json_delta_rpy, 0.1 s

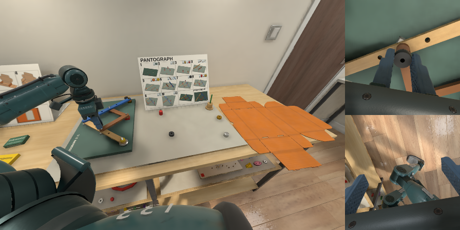R 248 -431 112, 0 0 -100, -84 -55 0, 110. L 317 474 84, 0 1 -100, 64 77 1, 25. Base. Camera 108 34 428, 72 31 -63, 40 -92 0

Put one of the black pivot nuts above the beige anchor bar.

{"left": {"position": {"x": -0.2, "y": -0.3, "z": -2.6}, "grip": 0.13}}
